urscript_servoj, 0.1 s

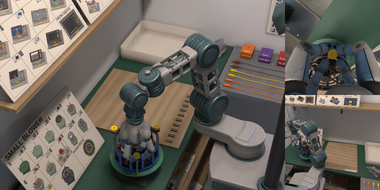R joints 10 -69 6 101 0 73 66, 406 266 1045, 0 0 -100, 99 -14 0, 36, tips 0 -28 158, 27 0 157, 0 28 158, -27 0 158. Torso joints 590. Base. Camera -26 1258 2218, 29 -71 -64, -93 -36 -2
servoj([0.1808, -1.2014, 0.1086, 1.7664, 0.0076, 1.2697, 1.1498])
rq_move(198)
set_thumb([0.000, -0.028, 0.158])
set_index([0.027, 0.000, 0.157])
set_middle([0.000, 0.028, 0.158])
set_ring([-0.027, 0.000, 0.158])
set_torso([0.590])
set_base([0.000, 0.000, 0.0000])

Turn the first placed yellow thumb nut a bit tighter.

servoj([0.1799, -1.1912, 0.0589, 1.7041, 0.0123, 1.3800, 0.9776])
set_thumb([0.000, -0.027, 0.158])
set_index([0.027, 0.000, 0.158])
set_middle([0.000, 0.028, 0.157])
set_base([0.000, 0.000, 0.0003])
